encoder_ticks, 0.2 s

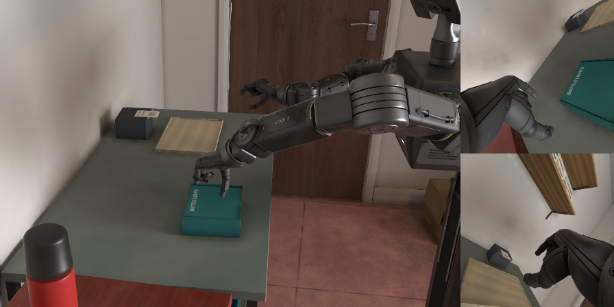R joints 32 70 -50 131 -20 -81 90, 526 -340 200, 68 -33 -66, 59 -29 75, 24, tips 12 14 105, 12 65 105, 6 37 63, -8 34 56, -18 32 50. L joints 125 45 -144 105 68 -18 52, 586 199 171, 15 -8 -99, -89 42 -17, 39, tips 13 -4 104, 13 -75 105, 5 -37 62, -9 -34 55, -18 -33 50. Torso joints 696. Base. Camera 459 1349 787, 6 -91 -42, -100 -8 2
2407,2839,1485,3541,1825,1131,3071,24,12,14,105,12,65,105,6,37,63,-8,34,56,-18,32,50,3474,2565,411,3240,2817,1840,2642,39,13,-4,104,13,-75,105,5,-37,62,-9,-34,55,-18,-33,50,696,0,0,2048

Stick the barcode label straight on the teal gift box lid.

2406,2840,1485,3542,1825,1131,3071,24,12,14,105,12,64,105,6,37,63,-8,34,56,-18,33,49,3475,2566,411,3241,2817,1839,2642,40,13,-3,104,13,-75,105,5,-37,62,-9,-34,55,-18,-33,49,696,35,-44,2047
